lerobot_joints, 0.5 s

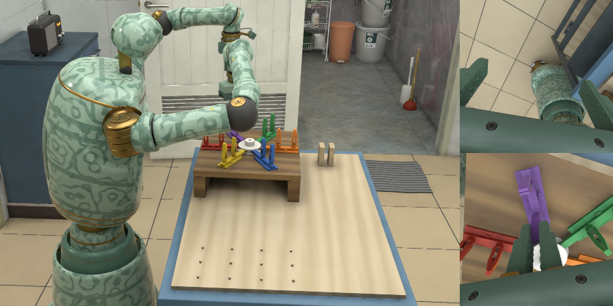R joints 116 17 -75 98 -128 135 -69, 475 -34 178, 0 0 -100, 97 22 0, 9. L joints 145 50 -111 94 157 -122 84, 526 298 216, -1 0 -100, 0 -100 0, 110. Torso joints 185. Base. Camera 98 -1628 864, 19 87 -44, 98 -21 1
{"right_j1.pos": 115.9, "right_j2.pos": 16.8, "right_j3.pos": -75.1, "right_j4.pos": 98.3, "right_j5.pos": -127.9, "right_j6.pos": 134.8, "right_j7.pos": -68.8, "right_grip.pos": 8, "left_j1.pos": 145.0, "left_j2.pos": 50.4, "left_j3.pos": -110.9, "left_j4.pos": 94.4, "left_j5.pos": 157.1, "left_j6.pos": -122.3, "left_j7.pos": 83.7, "left_grip.pos": 100, "t1.pos": 184.7, "forward.pos": 0.0, "left.pos": 0.0, "turn_left.pos": 0.0}

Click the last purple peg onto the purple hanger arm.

{"right_j1.pos": 114.2, "right_j2.pos": 17.2, "right_j3.pos": -75.1, "right_j4.pos": 99.2, "right_j5.pos": -128.2, "right_j6.pos": 133.4, "right_j7.pos": -68.3, "right_grip.pos": 0, "left_j1.pos": 144.9, "left_j2.pos": 50.4, "left_j3.pos": -110.9, "left_j4.pos": 94.3, "left_j5.pos": 157.1, "left_j6.pos": -122.3, "left_j7.pos": 83.6, "left_grip.pos": 100, "t1.pos": 184.6, "forward.pos": 0.0, "left.pos": 0.0, "turn_left.pos": 0.0}
